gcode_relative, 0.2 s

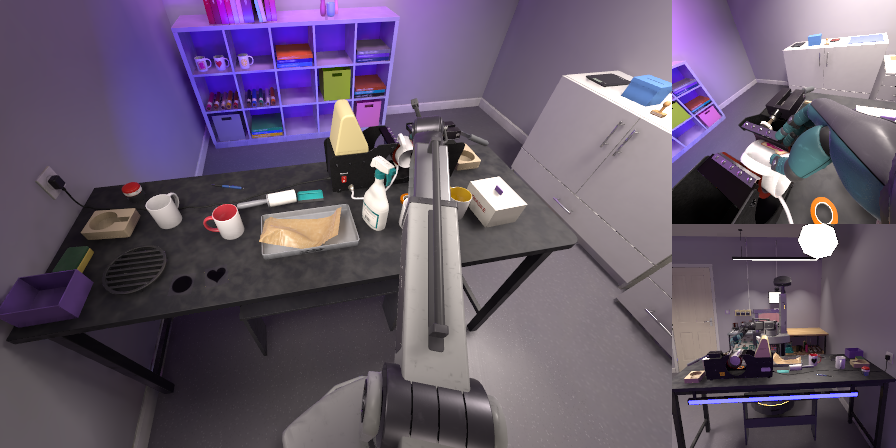R 768 -395 237, 73 9 -67, 8 -100 -5, 22, tips 15 29 122, 24 66 123, 6 66 123, -8 31 78, -18 32 70. Base. Camera 29 145 757, 63 -21 -75, -32 -95 0

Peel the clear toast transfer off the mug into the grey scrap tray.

G91 G1 X-6.2 Y0.4 Z-6.4 A10.0 B-3.9 C-5.4 S22.2
